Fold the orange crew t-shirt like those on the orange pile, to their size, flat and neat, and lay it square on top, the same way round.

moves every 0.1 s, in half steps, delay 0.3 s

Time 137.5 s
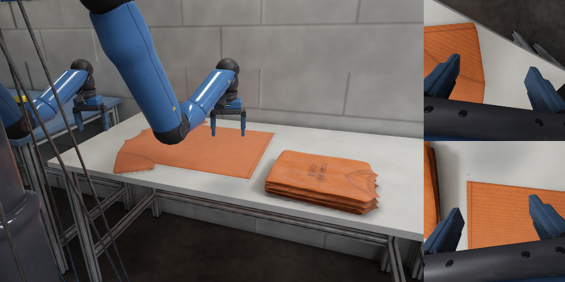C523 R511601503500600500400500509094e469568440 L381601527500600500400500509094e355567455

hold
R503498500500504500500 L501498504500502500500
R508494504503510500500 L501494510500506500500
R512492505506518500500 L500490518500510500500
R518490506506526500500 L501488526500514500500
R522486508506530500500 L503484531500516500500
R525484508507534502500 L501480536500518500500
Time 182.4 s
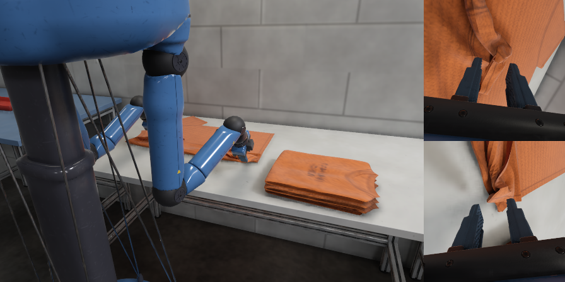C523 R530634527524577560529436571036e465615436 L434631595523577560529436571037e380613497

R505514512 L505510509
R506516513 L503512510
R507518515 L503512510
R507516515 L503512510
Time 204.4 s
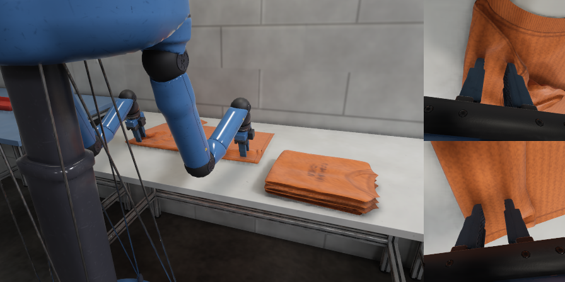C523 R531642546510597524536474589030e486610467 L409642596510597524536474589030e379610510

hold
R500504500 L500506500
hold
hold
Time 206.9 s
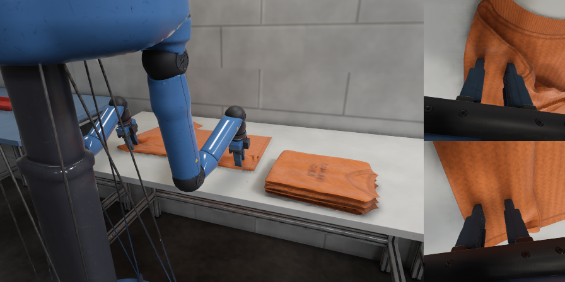C523 R525644530510597524536474589030e478614453 L402644580510597524536474589029e374614494

R495504488 L495504488
R493502482 L493504482
R492504478 L492504478
R489504475 L489504475
R488502473 L488504471
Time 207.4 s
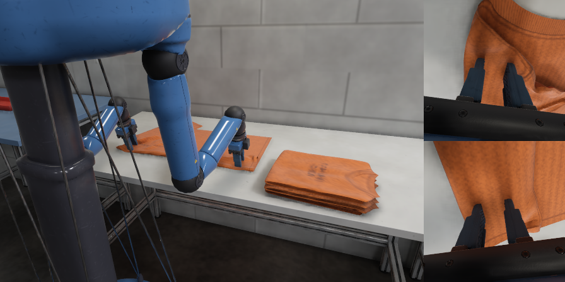C523 R524644528510597524536474589030e477614451 L401644578510597524536474589029e373614492

R488504471 L487504469
R487504469 L487504469
R487504469 L487504469
R488504471 L487504469
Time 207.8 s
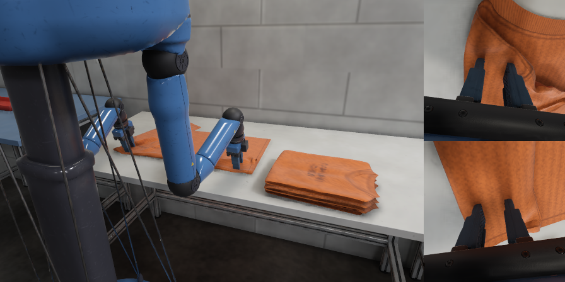C523 R522644523510597524536474589030e473615447 L399644572510597524536474589029e371615486

R488504471 L487504469
R487504469 L487504469
R487504469 L487504469
R487504469 L489504468
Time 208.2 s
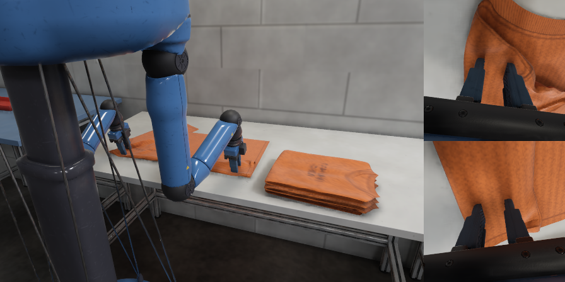C523 R519644516510596524536474589030e470615441 L396644566510597524536474589029e370615480

R488504471 L489504468
R488504471 L487504469
R487504472 L488504471
R486504470 L488504471
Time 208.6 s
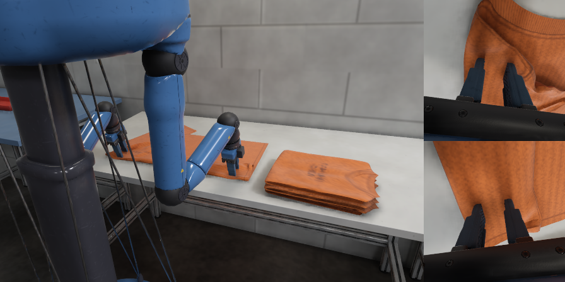C523 R516644510510596524536474589030e466615436 L394644559510597524536474589029e368614473

R487504469 L487504469
R487502469 L487504469
R487504469 L487504469
R488504471 L488504471
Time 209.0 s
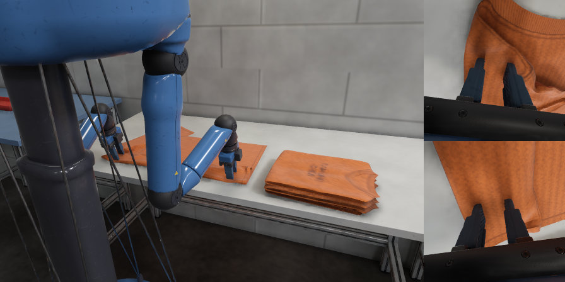C523 R514644504510597524536474589030e461614430 L391644553510597524536474589029e366613466

R489504475 L491504474
R492504478 L491504476
R493504482 L492504481
R494504487 L494504487
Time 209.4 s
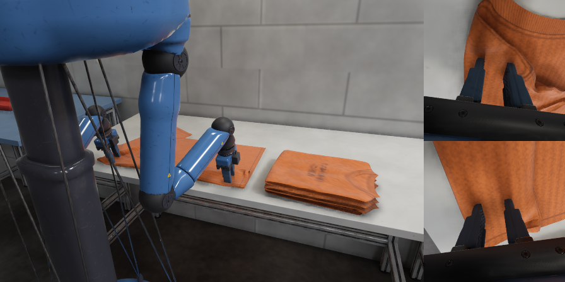C523 R511644498510597524536474589030e457613426 L389644547510597524536474589029e364612459

R496504493 L496504493
R499502496 L499502496
R499494498 L502494499
R501482502 L501484502
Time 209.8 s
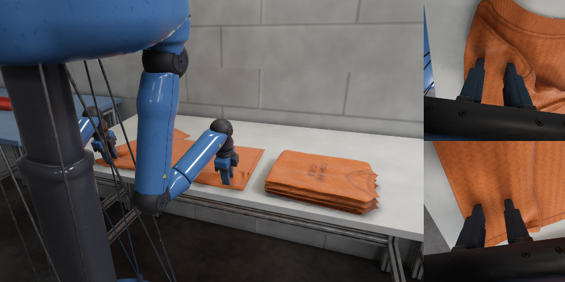C523 R510644495510597524536474589030e454612424 L387644544510597524536474589029e364611456

R504466507502500499500 L504468507503500500500
R505454512504500499500 L505454512504500499500
R508448519506500498500 L509446524506500498500
R513444531507500496500 L514444535507500496500
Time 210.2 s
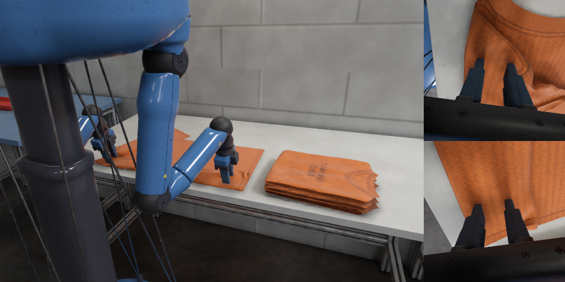C523 R510640495510596524536474589030e456612425 L388640545509596525536473589030e364611457

R518448543509500498500 L519448544507500496500
R519456547509500498500 L519454547506500498500
R512474529 L513474531504500499500
hold
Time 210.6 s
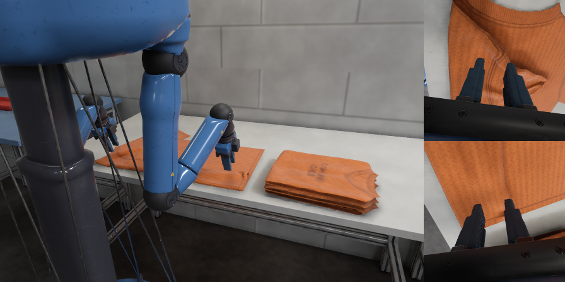C523 R513628502512595530536468588030e462614432 L390628552512595530536468588030e367614468

hold
hold
hold
R501500502
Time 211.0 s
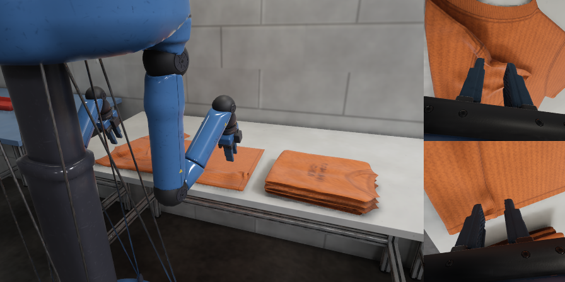C523 R515625506513594532536466587030e466615436 L392625556512594532536466587030e368614473

hold
R501500502 L501500502
L500500500
hold
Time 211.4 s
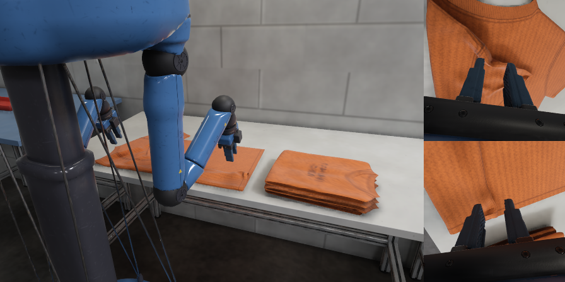C523 R515625506513594532536466587030e466615436 L392625556512594532535466587030e368614473

hold
hold
R503500503 L515502496497500500493
R505500506 L531504490496500501486
R508500509 L542508485494500502500
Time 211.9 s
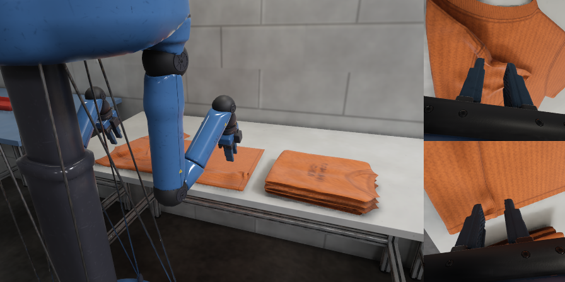C523 R515625506513594532536466587030e466615436 L392625556512594532535466587030e368614473

R510500512 L548512483493500504500
R512502514497500500500 L548518483493500504500
R513502515 L545522486491500502500
R514500517 L541526489491500502500
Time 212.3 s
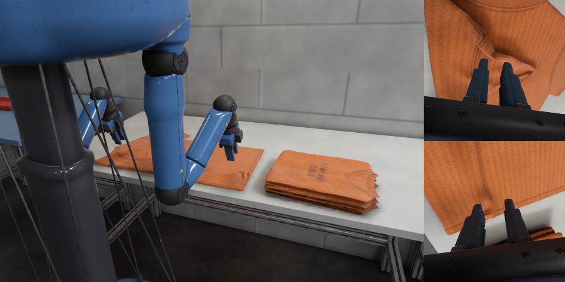C523 R516625507513594532536466587030e467615438 L399626553511595528536470588016e367615476

R514500517498500501500 L535528492491500502500
R515502518 L530532493491502502500
R517502520 L527536495493502504500
R517500520498500501500 L520534496494500502500
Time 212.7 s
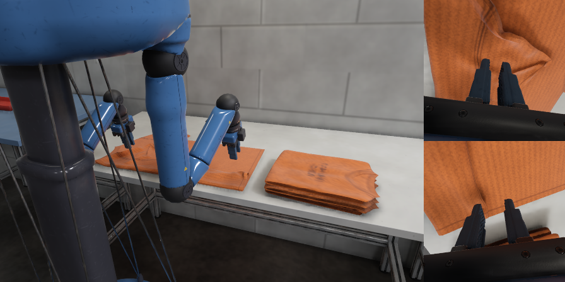C523 R519625511513594530536467587030e471615443 L409632550508597522536476590016e368615479

R515502518 L513530497496500501500
R515502518 L500524503497500500500
R515500518 L488516507
R515500518497500500500 L478508514
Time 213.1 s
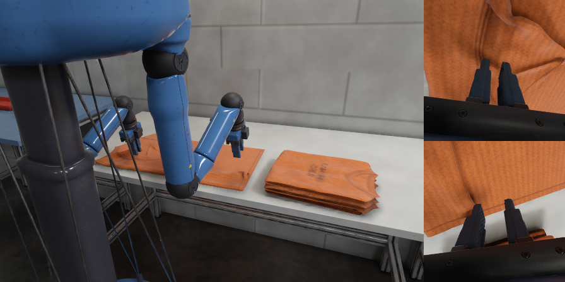C523 R523625515512595529536469588030e475615448 L414639549506598517537482591016e369615480

R515502518 L469502519
R515502521 L464500522
R515500521498500501500 L462500524
R515500518 L464500525
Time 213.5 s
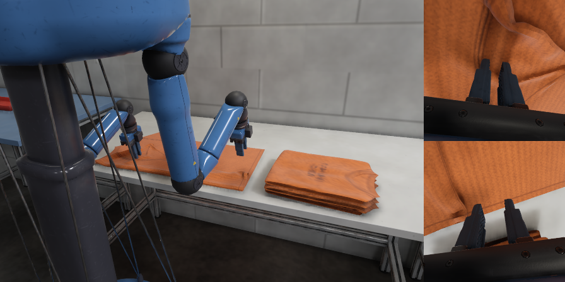C523 R526626520512595528536470588030e478614452 L411643552506598516537483591016e368615479

R515502518 L462500526
R515502518498500501500 L462498526
R515500518 L463498528
R515500518 L463500528
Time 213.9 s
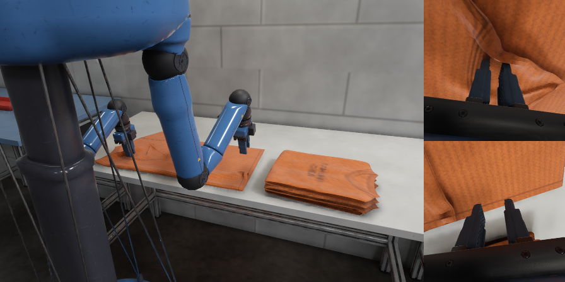C523 R530626524511596527536471589030e482613456 L403643557506599516537483591016e369615480

R515502518499500498500 L464500525
R515502518497500500500 L462498526
R517500520 L463496528
R517500520 L469492526
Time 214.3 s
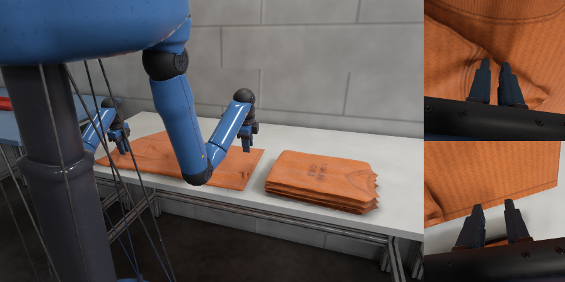C523 R533627528510596526536472589030e485612460 L394643563507599516537483591016e370615483

R515502518498500501500 L477484525
R515502518 L491468526
R515500518 L507454530504500499506
R515500518499500498500 L530446535509500498500
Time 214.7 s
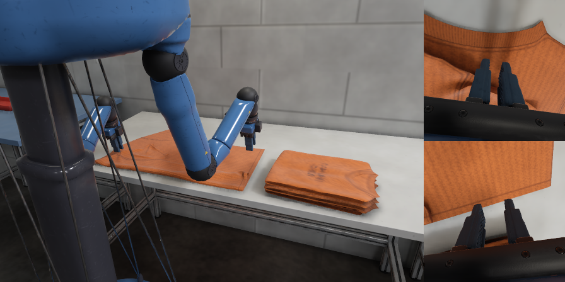C523 R537627533510596525536473589030e488610465 L387641569506599516537483591016e371615488

R514502514497500500500 L546446537510500497512
R512500514 L563452538512500495500
R509500511 L572462539509500495504
R508500509 L564474535506500498500
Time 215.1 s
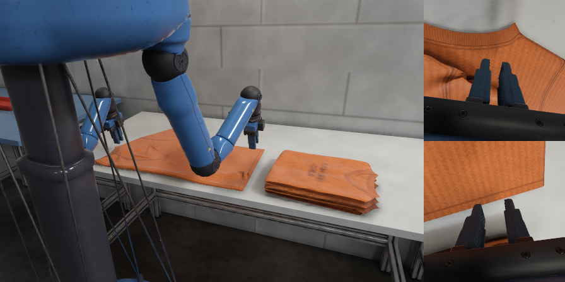C523 R540628537510597523536475590030e491608469 L391631576508598520537478590023e374614498

R506500508 L549484527506500498500
L526494515503500497500
L507498505
L500498500
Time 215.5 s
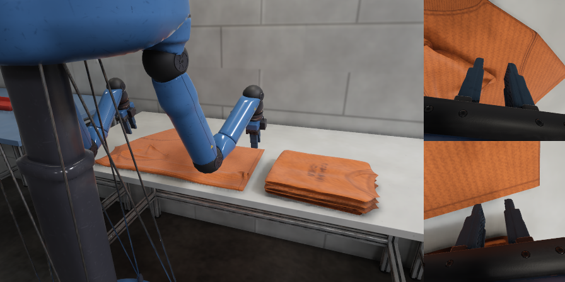C523 R542628539509597523536475590030e493607470 L405624585510596526537472589032e378612506

hold
hold
R500500500498500501500
hold
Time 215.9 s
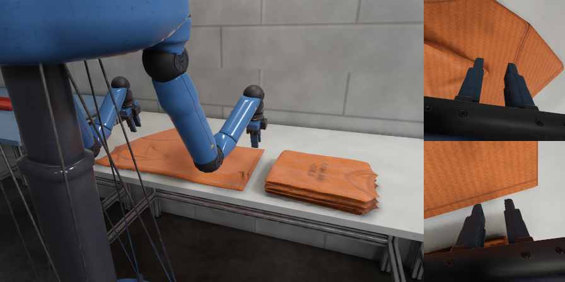C523 R542628540510597523536475590030e493607470 L407623586510596527536471589032e379611507

R500500500
hold
hold
B502500500
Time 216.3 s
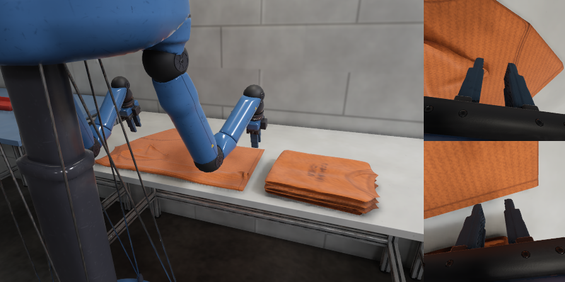C523 R542628540509597522537476590030e493607471 L407623586511596527536471589032e379611507

B508500500
L500500500 B516500500
B523500500
B527500500
B530500500
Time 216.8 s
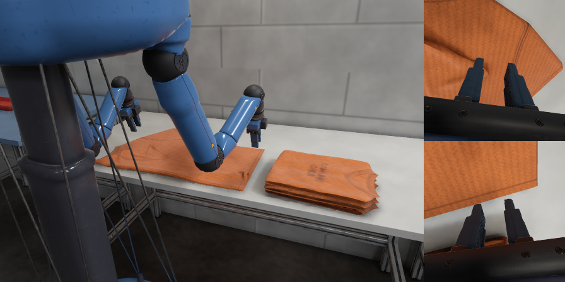C523 R543627541509597523537476590030e494607474 L407623587511596527536471588032e380611510

B529500500
B526500500
B521500500
B514500500
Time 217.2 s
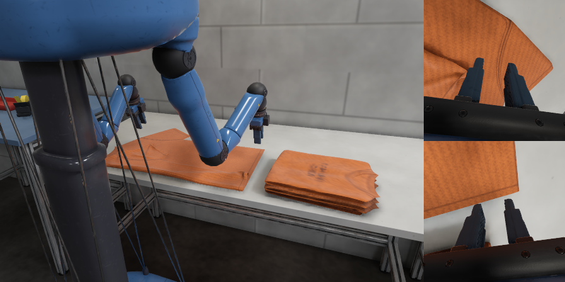C523 R548628554509597522537476590030e499607486 L413623599510596527536471589032e385611522

B506500500
hold
hold
hold
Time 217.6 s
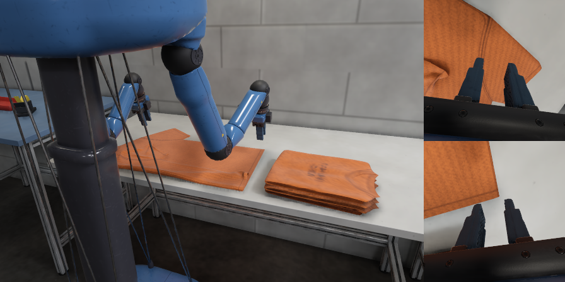C523 R551628561509597522537476590030e502607492 L416624607510596527536471589032e388611528

hold
hold
R501502502498500501500 L508502506498500501500
R500502500 L515502511
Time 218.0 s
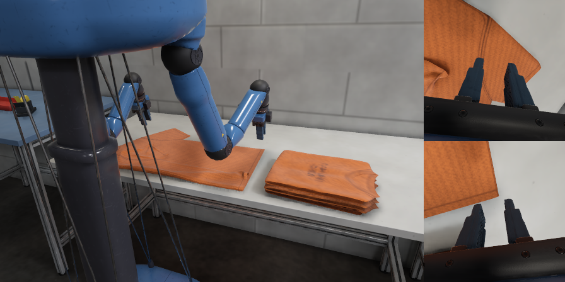C523 R551628560509597522537476590030e502607492 L415623606511596527536471589032e387611528

R499504498496500501500 L520502517496500501500
R500508500496500501500 L524504522494500502500
R500510503494500502500 L530508527494500502500
R501510502494500502500 L533510530494500502500
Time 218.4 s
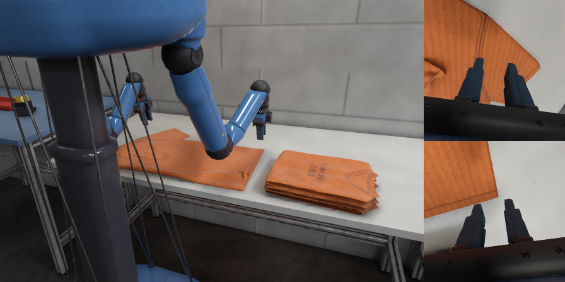C523 R551628561508597521537477590030e502607492 L418624608510596526536472589032e389610531

R500510500494500502500 L531510531494500502500
R499510498494500502500 L532510528494500502500
R500510500494500502500 L530510530494500502500
R500510500494500502500 L529510531494500502500
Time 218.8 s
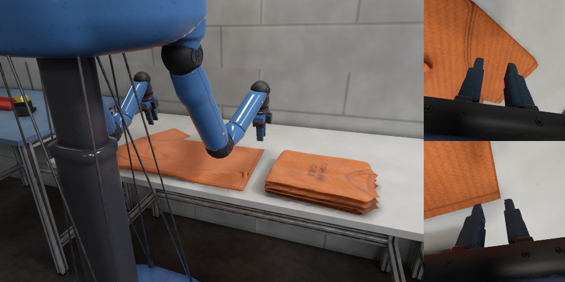C523 R551631561507598517537482591030e503606494 L424626615508597521537478590032e394607539

R498510501494500502500 L529512531493500501500
R500510503494500502500 L529514531493500501500
R500510503494500502500 L529514531494500502500
R500510500494500502500 L527514529494500502500
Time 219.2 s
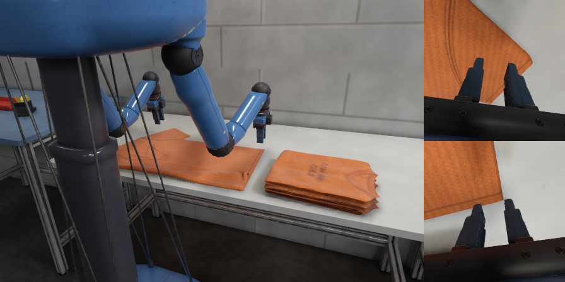C523 R551633561505599512537487592030e504605495 L431628622506599516537483591032e398602547

R500510500494500502500 L526514531494500502500
R500508500494500502500 L526516531493500504500
R500508500494500502500 L526518531493500504500
R500510500494500502500 L524520532491500502500
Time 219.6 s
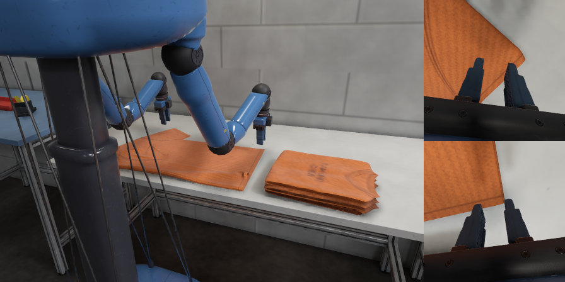C523 R551636561503600507538492592030e504604497 L437632629504599510537489592032e403596554

R500510500494500502500 L522518529491500502500
R500508500494500502500 L518516524494500502500
R498504501 L515514518497500503500
R500502500498500501500 L510510512497500503500
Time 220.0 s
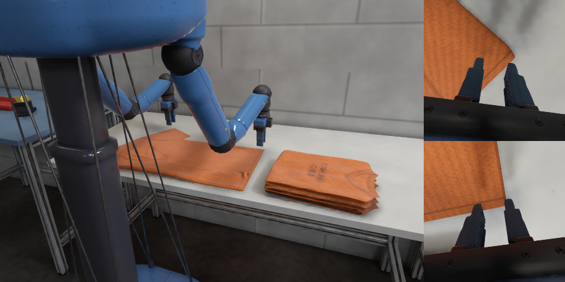C523 R551638562501600503538497593030e505603499 L443636636501600503538497593032e408586564

R500502500498500501500 L504504507
hold
L500498500
hold
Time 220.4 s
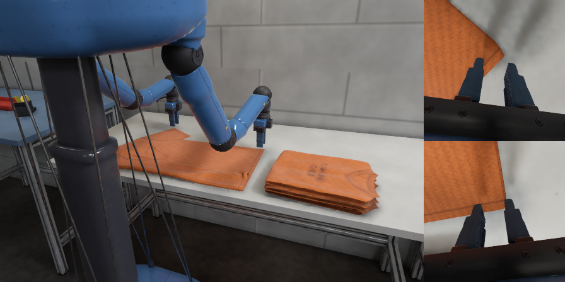C523 R551639562500600500538500593030e506602500 L446639639499600499538501593032e411580568

hold
hold
R499498498
R497498497 L499498498
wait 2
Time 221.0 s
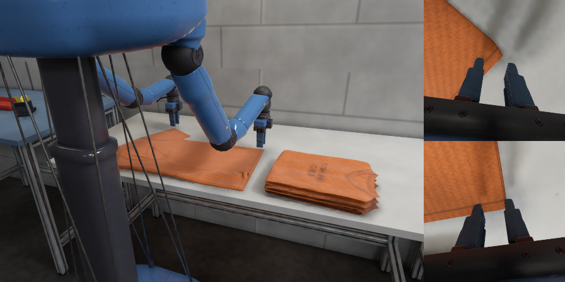C523 R551639562500600500538500593030e506602500 L446639640499600500538500593032e411580568

hold
R502508499500500500504 L496508498500500500503
R500518500 L493516495
R500520500 L492520494
R500520500 L492520496
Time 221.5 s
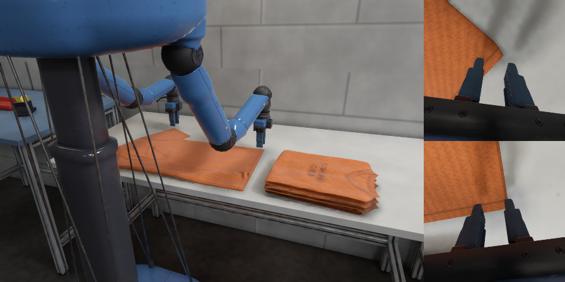C523 R551639562500600500538500593030e506603499 L446639639500600500538500593032e410581568

R500518500 L492518496
R500514500 L495514497
R500510500 L496512495
R500508500 L497508497
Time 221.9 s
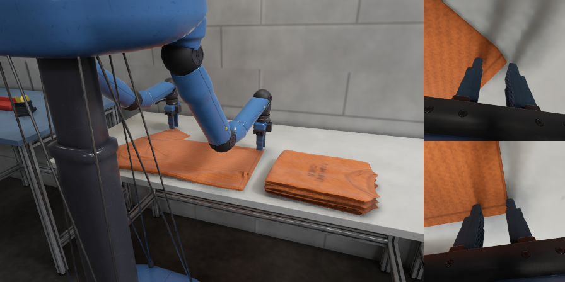C523 R551644562500600500538500593034e505603499 L444644639499600500538501593035e409583567

R500506500 L497504500
L497506500
R500506500 L499506498
hold
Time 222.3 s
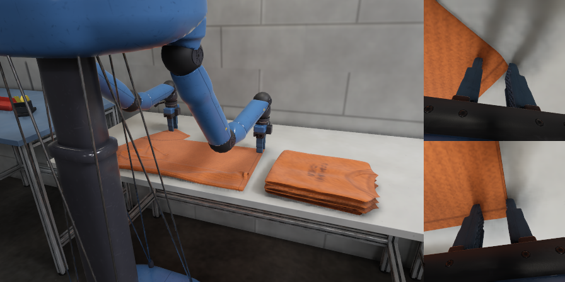C523 R551646562500600500538500593034e505603499 L443646638500600500538500593035e409583566

hold
R497506497500500500493 L499506496500500500494
R498506494500500500490 L498506494500500500490
R498506494 L496506493
R496506493 L496506493500500500490
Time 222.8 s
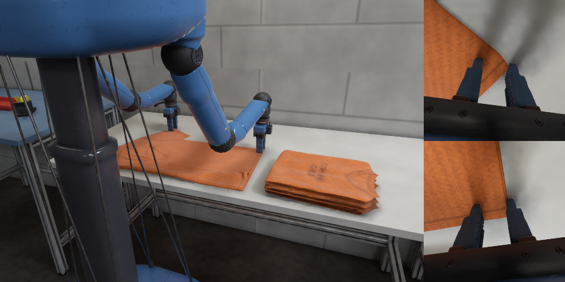C523 R551646562500600500538500593034e505603499 L443646638500600500538500593035e409584566

R498506494500500500492 L498506494500500500492
R498506494500500500490 L498506494498500501490
R498506494500500500495 L498506494498500501495
R498506494500500500493 L499506493500500500493
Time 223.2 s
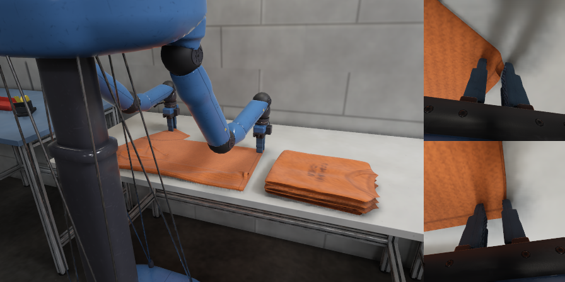C523 R550646560500600500538500593018e504604498 L442646637500600500538500593018e408586564

R496506493498500501494 L498506491500500500494
R496506493 L498506491
R498506494501500502495 L498506494
hold
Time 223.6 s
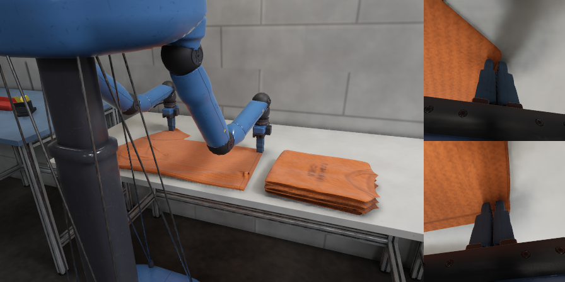C523 R550646559501600500538500593004e504605497 L442646635500600500538500593004e407587563

hold
hold
hold
R499498498
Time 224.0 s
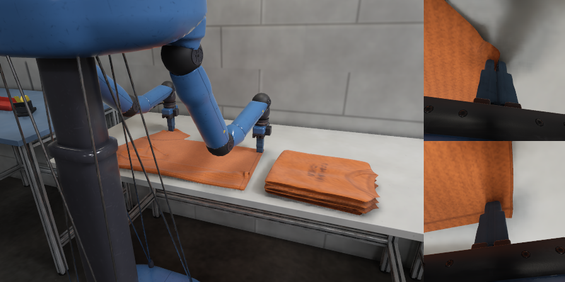C523 R550646558500600501538499593000e503605496 L441646635500600500538500593004e407588562

R497490500
R498486501
R500486500500500500530
R500490500
R501496502498500501540
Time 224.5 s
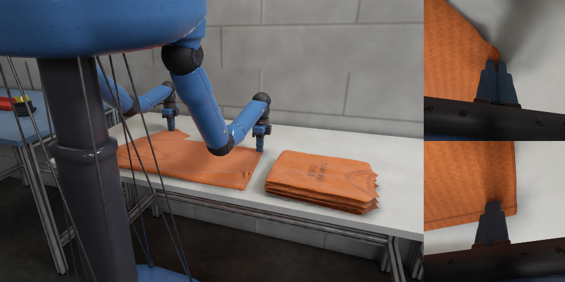C523 R549644558500600500538500593000e503605496 L441646635500600500538500593004e407588562

R500498503500500500540
R500500500500500500535
R500500500
hold
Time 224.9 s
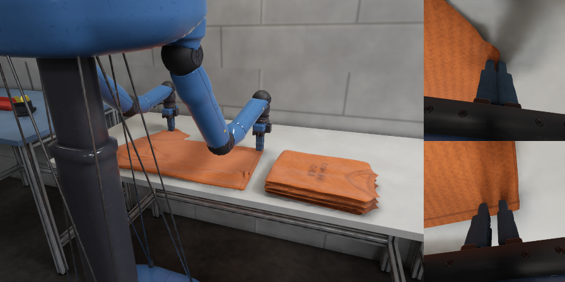C523 R549643559500600500538500593029e504605496 L441646635500600500538500593004e407588562

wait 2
R500502500
hold
R500508500
R500512500
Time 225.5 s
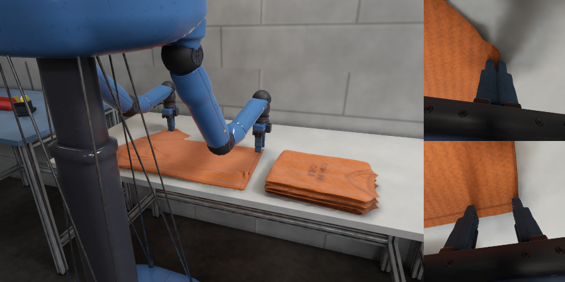C523 R549643558500600500538500593050e504605497 L441646635500600500538500593004e407588562

R500514500
R500512500
R498510501
R498506501
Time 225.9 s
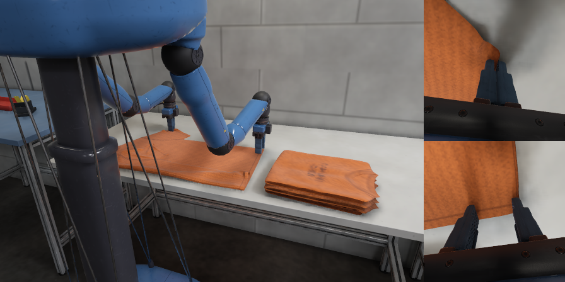C523 R550645558500600500538500593050e504605496 L441646635500600500538500593004e407588562

R500506500
hold
R500506500500500500500
hold
